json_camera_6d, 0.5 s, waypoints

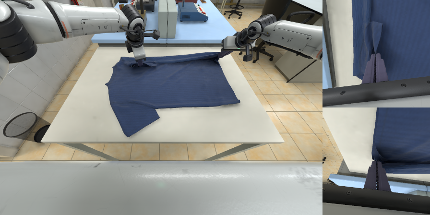R 357 -312 642, 0 -10 100, -100 0 0, 3. L -120 -254 608, -9 12 99, 28 96 -9, 3. Base. Head 0 57. Camera 1229, 0 -55 -84
{"right": {"position": [0.357, -0.312, 0.642], "rotation": [-0.003, 0.995, 0.100, -1.000, -0.003, 0.001], "gripper": 0.003}, "left": {"position": [-0.120, -0.254, 0.608], "rotation": [0.957, -0.264, 0.123, 0.276, 0.957, -0.094], "gripper": 0.003}, "base": [0.000, 0.000, 0.000], "head": [0.000, 0.993]}

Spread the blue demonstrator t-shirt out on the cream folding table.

{"right": {"position": [0.364, -0.306, 0.636], "rotation": [-0.003, 0.993, 0.119, -1.000, -0.003, 0.000], "gripper": 0.002}, "left": {"position": [-0.114, -0.234, 0.587], "rotation": [0.921, -0.346, 0.180, 0.359, 0.932, -0.047], "gripper": 0.000}, "base": [0.000, 0.000, 0.000], "head": [0.000, 0.992]}
